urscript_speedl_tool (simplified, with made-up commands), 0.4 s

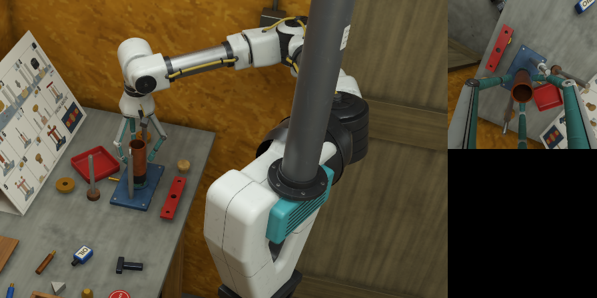R -133 1145 1263, 0 100 0, -98 0 21, 51, tips 0 -32 200, 27 16 200, -27 16 200. Base. Camera 2078, 5 66 75, 100 -8 0

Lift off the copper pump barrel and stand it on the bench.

speedl(in_tool([0.000, 0.000, 0.000, 0.00, 0.00, 0.00]), a=5)
rq_move(220)
set_thumb([0.000, 0.030, -0.007])
set_index([-0.029, -0.017, -0.009])
set_middle([0.028, -0.019, -0.007])
set_base([0.000, 0.000, 0.000])
